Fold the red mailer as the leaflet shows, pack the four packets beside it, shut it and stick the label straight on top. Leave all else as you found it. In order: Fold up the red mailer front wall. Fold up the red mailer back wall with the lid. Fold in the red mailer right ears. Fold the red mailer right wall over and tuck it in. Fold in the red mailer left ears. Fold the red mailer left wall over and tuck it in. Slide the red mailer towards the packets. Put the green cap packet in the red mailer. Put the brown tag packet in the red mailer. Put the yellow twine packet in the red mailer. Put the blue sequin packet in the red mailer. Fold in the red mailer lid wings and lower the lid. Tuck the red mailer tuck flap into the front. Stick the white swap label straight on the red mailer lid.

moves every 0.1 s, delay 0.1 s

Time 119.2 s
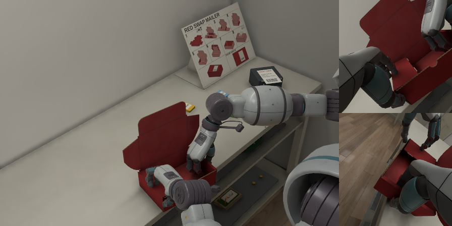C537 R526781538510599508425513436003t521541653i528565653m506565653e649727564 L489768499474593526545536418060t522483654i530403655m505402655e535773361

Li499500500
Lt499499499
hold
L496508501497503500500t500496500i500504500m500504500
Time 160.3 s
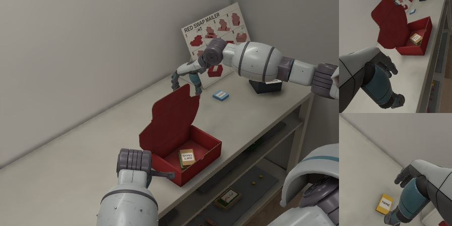C537 R515764640501600500417500556088t521504653i530613655m506613655e637708573 L474751485494600502503502400061t521482653i530402655m506401654e475714346

R500501501
R500501501
hold
hold
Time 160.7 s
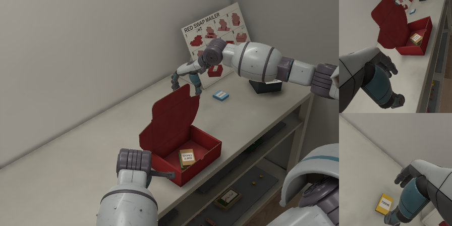C537 R515765641501600500417500556088t521504653i530613655m506613655e637708573 L474751485494600502503502400061t521482653i530402655m506401654e475714346

R501515500500499501500t500501500i500499500m500498500
R502530500t500505500i500495500m500495500
R503541500500500501500t500508500i500492500
R502536501501500501500t500504500i500496500m500495500
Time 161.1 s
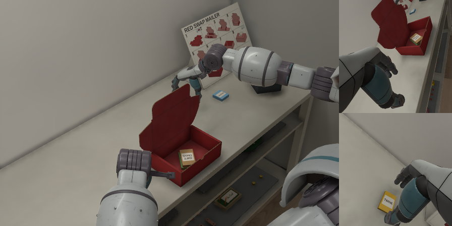C537 R515772641500600500417500556083t521506653i530610655m506610655e637711572 L474751485494600502503502400061t521482653i530402655m506401654e475714346

R501528500t500503500i500496500m500495500
R500516500t500503500i500497500m500495500
R500507499
Rt501502500i500499500
